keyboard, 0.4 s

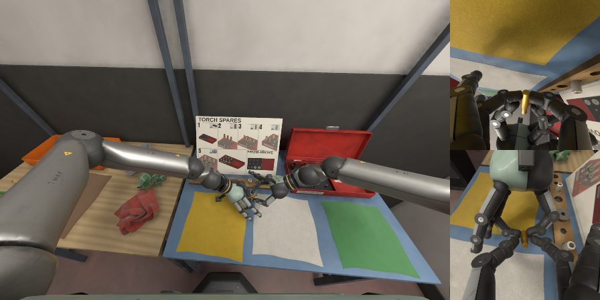R 129 596 317, -74 67 2, -6 -9 99, 18, tips 0 -19 145, 23 103 129, 0 17 147, -23 100 132. L 111 619 313, 70 71 2, -6 3 100, 8, tips 0 15 129, 23 -78 145, 0 -10 131, -23 -78 145. Base. Head 0 45. Camera 669, 0 71 70, 100 0 0

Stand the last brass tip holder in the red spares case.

R> a1 f1 x10 thumb 0 6 0 middle 0 -5 0 L> x8
